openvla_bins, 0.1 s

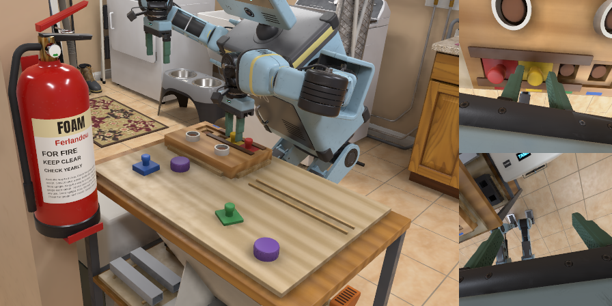R -242 -329 1569, -5 90 43, -58 -38 72, 110. L 13 -54 1359, -5 90 43, -60 -37 71, 36. Base. Camera 1415, 5 -90 -44

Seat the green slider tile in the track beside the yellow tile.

128 128 128 128 128 128 255 128 126 127 128 128 128 84 128 128 128
